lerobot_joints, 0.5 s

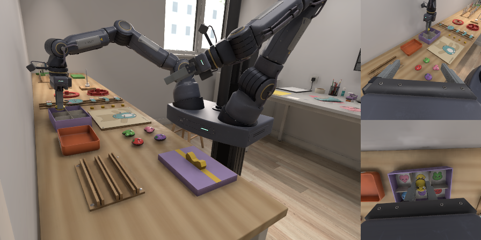R joints 31 49 34 63 133 -71 15, 596 -375 861, 7 -1 -100, -16 -99 0, 25. L joints -14 -2 -11 131 59 33 70, 392 76 1022, 45 -72 -53, -87 -49 -6, 110. Torso joints 451. Base. Camera 869 554 1115, -70 -64 -32, -69 72 7
{"right_j1.pos": 31.0, "right_j2.pos": 49.1, "right_j3.pos": 33.5, "right_j4.pos": 63.4, "right_j5.pos": 132.5, "right_j6.pos": -71.3, "right_j7.pos": 14.6, "right_grip.pos": 23, "left_j1.pos": -14.5, "left_j2.pos": -2.3, "left_j3.pos": -10.8, "left_j4.pos": 131.1, "left_j5.pos": 58.9, "left_j6.pos": 32.6, "left_j7.pos": 69.7, "left_grip.pos": 100, "t1.pos": 450.6, "forward.pos": 0.0, "left.pos": 0.0, "turn_left.pos": 0.0}

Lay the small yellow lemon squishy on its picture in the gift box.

{"right_j1.pos": 31.8, "right_j2.pos": 51.6, "right_j3.pos": 32.5, "right_j4.pos": 65.2, "right_j5.pos": 131.0, "right_j6.pos": -67.2, "right_j7.pos": 15.9, "right_grip.pos": 23, "left_j1.pos": -14.5, "left_j2.pos": -2.3, "left_j3.pos": -10.8, "left_j4.pos": 131.1, "left_j5.pos": 58.9, "left_j6.pos": 32.6, "left_j7.pos": 69.6, "left_grip.pos": 100, "t1.pos": 450.6, "forward.pos": 0.0, "left.pos": 0.0, "turn_left.pos": 0.0}
